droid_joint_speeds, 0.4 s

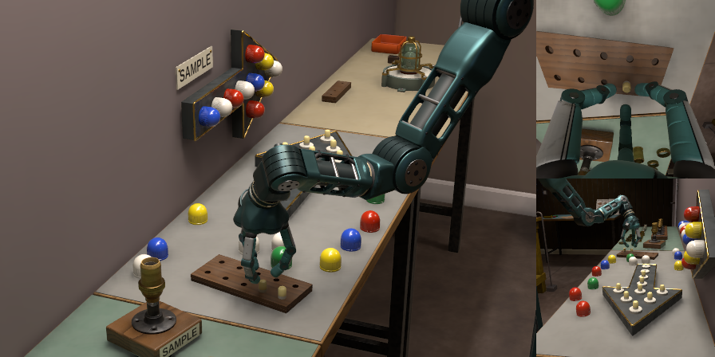R joints -51 32 77 -42 -104 -103, 433 320 61, 0 0 -100, -78 62 0, 33, tips 0 -25 152, 21 12 153, -22 13 152. Torso joints 694. Base. Camera -32 1691 887, 29 -87 -41, -95 -31 0

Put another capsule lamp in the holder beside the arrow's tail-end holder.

[0.00, -0.01, -0.02, 0.01, 0.02, 0.02, 0.78, 0.000, 0.003, 0.001, -0.004, -0.002, 0.000, 0.002, -0.002, 0.000, 0.000, 0.000, 0.000, 0.000]
